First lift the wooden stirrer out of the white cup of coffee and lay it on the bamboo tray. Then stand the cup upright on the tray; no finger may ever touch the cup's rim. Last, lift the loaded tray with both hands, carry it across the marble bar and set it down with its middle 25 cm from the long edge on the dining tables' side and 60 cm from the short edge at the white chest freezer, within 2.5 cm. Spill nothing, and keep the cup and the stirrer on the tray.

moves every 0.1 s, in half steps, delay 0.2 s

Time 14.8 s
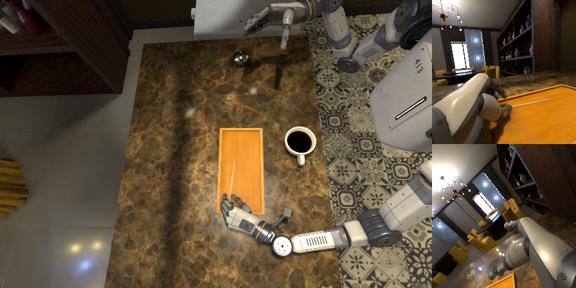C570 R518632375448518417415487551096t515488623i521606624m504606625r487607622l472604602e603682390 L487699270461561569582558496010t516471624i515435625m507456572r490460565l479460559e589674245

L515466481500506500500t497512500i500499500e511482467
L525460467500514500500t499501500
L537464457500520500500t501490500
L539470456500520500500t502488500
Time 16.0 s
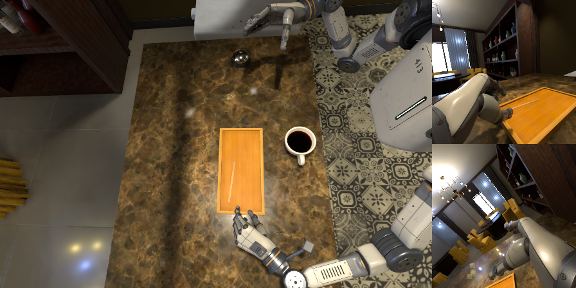C570 R518632375448518417415487551096t515488623i521606624m504606625r487607622l472604602e603682390 L499686257475561575579557479018t515477624i515430625m507456574r490460566l478461560e591666233

Lt500508502i500490502m499500512r500500503l501500501
Lt500521502i502479502m498491532r499499525l502503513
Lt500529499i502472499m497462546r496473551l499491538
Lt500526497i503479498m497441537r497445550l493459546
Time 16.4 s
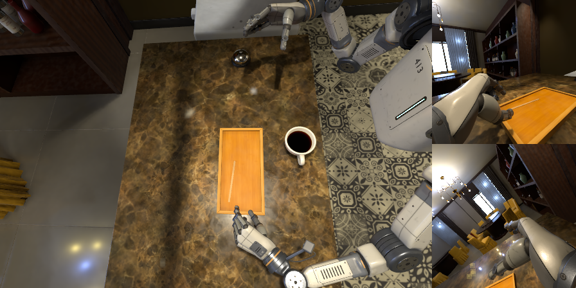C570 R518632375448518417415487551096t515488623i521606624m504606625r487607622l472604602e603682390 L499686257475561575579557479027t515482626i515423627m506457582r490460569l479461561e591666233

Lt500516497i504486497m500449517r498442527l492435527
Lm501474502r501461505l492448504
Lm501491499r501482498l500477495
Lr500492498l501493497
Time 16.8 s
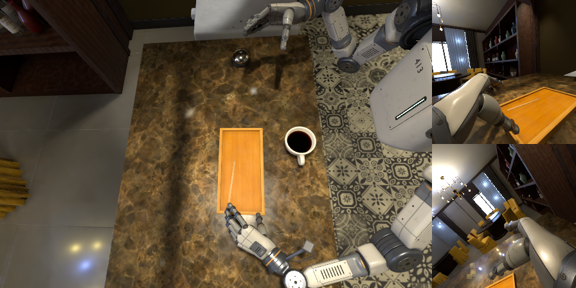C570 R518632375448518417415487551096t515488623i521606624m504606625r487607622l472604602e603682390 L499686257475561575579557479096t515511623i519397625m504399626r487406624l472412609e591666233

R502504499t500505501i500495501m500495500r500495500l500497502 L503500501t500496501i501504500m500504499r500502499l501499500
R503512497504498499500 L508500504501498497500m500504499l500502501
R508526493507494496500t500505501i500494501m500495500r500495500l500497502 L519498509502496493500t500494501i500503500m500505500r500505500
R513542488511490494500t500503501i500498500m500499500r500497500l500497502 L532498515501496489500m500503501r500503500
